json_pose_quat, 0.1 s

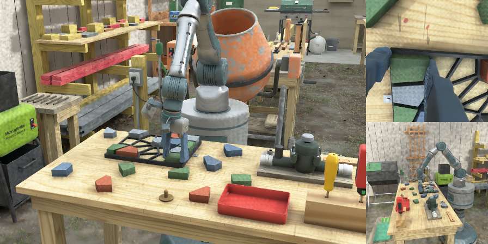R 513 -144 37, -5 -13 -99, -39 -91 13, 59. Base. Camera 1851 46 625, -94 -9 -33, -10 100 -1
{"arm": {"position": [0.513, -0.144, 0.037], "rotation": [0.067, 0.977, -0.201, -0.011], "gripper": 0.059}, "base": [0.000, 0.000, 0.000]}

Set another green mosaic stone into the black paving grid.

{"arm": {"position": [0.513, -0.144, 0.038], "rotation": [0.066, 0.977, -0.201, -0.010], "gripper": 0.074}}
